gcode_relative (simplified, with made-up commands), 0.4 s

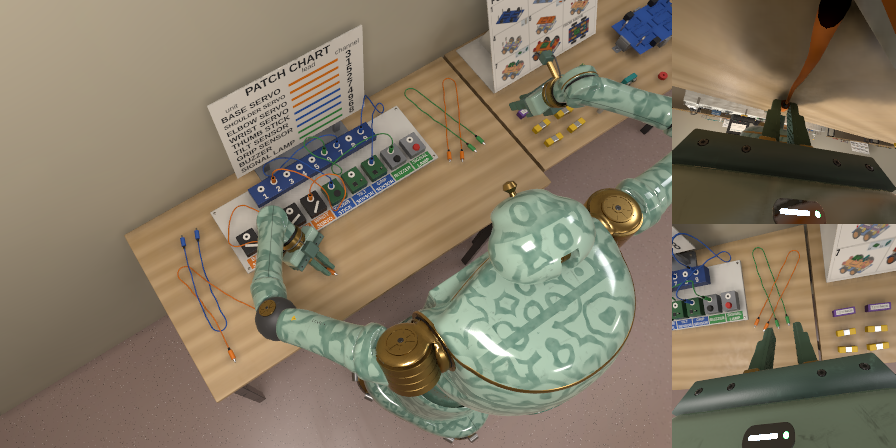R 416 -399 250, 49 4 -87, 7 -100 -1, 26. L 374 206 15, -68 -35 -64, 45 -89 0, 10. Base. Camera 35 424 1412, 29 -21 -93, -55 -83 1

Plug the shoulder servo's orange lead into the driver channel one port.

T2 G91 G1 X1.2 Y1.0 Z18.7 A0.0 B-2.1 C0.1 S0.0
